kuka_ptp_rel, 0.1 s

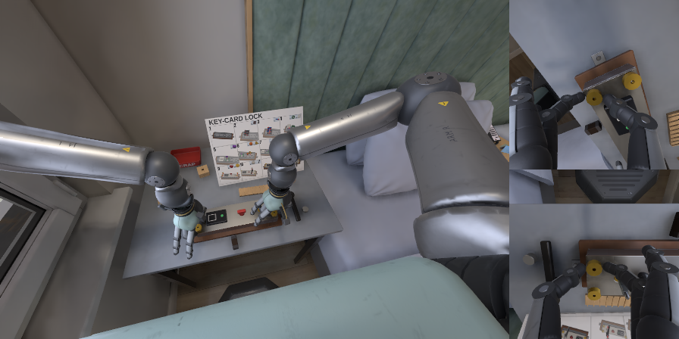R joints 99 33 -115 127 -69 -6 86, 390 -143 72, 0 0 -100, -8 100 0, 25, tips 0 -22 145, 23 77 146, 0 21 146, -23 77 145. L joints 106 28 -124 127 -61 -3 -27, 389 134 71, 0 0 -100, 87 -50 0, 27, tips 0 23 145, 23 -93 137, 0 -22 147, -23 -89 139. Torso joints 650. Base. Camera 130 -16 657, 63 -13 -77, -20 -98 0

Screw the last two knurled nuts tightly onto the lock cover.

R: PTP_REL {A1 0.74, A2 -0.28, A3 -0.89, A4 0.05, A5 0.82, A6 0.18, A7 -12.19}
R: GRIP(26.5)
R: SET_index({index_x 0.0, index_y 8.1, index_z -4.5})
R: SET_ring({ring_x 0.0, ring_y 7.0, ring_z -4.0})
L: PTP_REL {A1 -0.46, A2 0.37, A3 0.62, A4 -0.03, A5 -0.62, A6 -0.10, A7 9.82}
L: GRIP(27.7)
L: SET_index({index_x 0.0, index_y -2.3, index_z -1.8})
L: SET_ring({ring_x 0.0, ring_y -3.0, ring_z -2.8})
